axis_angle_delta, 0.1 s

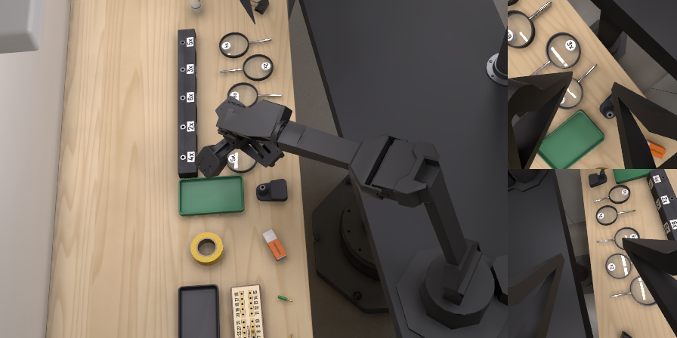R 282 -106 1049, 5 69 -72, 100 -8 -1, 66. L 348 132 979, -29 -26 -92, -45 89 -10, 45. Camera 432 949 2389, -3 -47 -88, -98 20 -7

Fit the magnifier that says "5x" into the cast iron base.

right position: 0.0 0.0 0.0; rotation: -0.81 -0.57 -0.09 0.1
left position: 0.5 -1.3 -1.8; rotation: 0.19 -0.15 -0.97 12.4
